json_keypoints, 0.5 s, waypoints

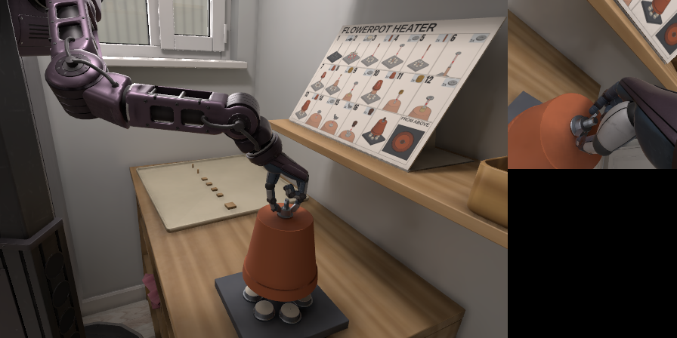R -114 -639 1036, -4 -2 -100, 36 -93 1, 21, tips 11 16 104, 12 62 105, 5 37 63, -8 34 56, -18 33 50. Base. Camera -659 -603 1319, 93 5 -37, 7 -100 5
{"arm": {"points": [-109.9, -636.5, 1156.0, -121.9, -620.1, 1035.9, -107.1, -658.2, 1036.2], "thumb": [10.6, 16.0, 104.2], "index": [12.3, 62.3, 104.9], "middle": [5.5, 36.6, 62.6], "ring": [-8.4, 33.7, 55.7], "little": [-18.1, 33.1, 50.2]}, "base": [0.0, 0.0, 0.000]}

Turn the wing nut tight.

{"arm": {"points": [-121.7, -640.0, 1155.6, -113.5, -630.6, 1035.9, -113.4, -650.6, 1036.0], "thumb": [14.4, 41.1, 97.3], "index": [15.9, 39.0, 98.0], "middle": [5.5, 36.7, 57.9], "ring": [-8.4, 33.7, 52.3], "little": [-17.1, 33.1, 48.1]}}
